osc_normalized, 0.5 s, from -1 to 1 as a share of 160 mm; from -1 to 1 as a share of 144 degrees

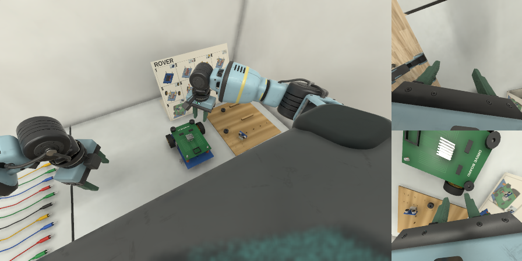R 527 -257 868, 0 0 -100, 81 59 0, 36. L 432 163 911, 1 0 -100, 88 -47 1, 78. Base. Camera 143 -34 1370, 52 -27 -81, -46 -89 0

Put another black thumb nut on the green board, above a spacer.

[-0.310, -0.544, -0.093, 0.000, 0.002, 0.372, 0.27, 0.000, 0.000, 0.000, 0.000, 0.000, 0.000, -0.41, 0.000, 0.000, 0.000]
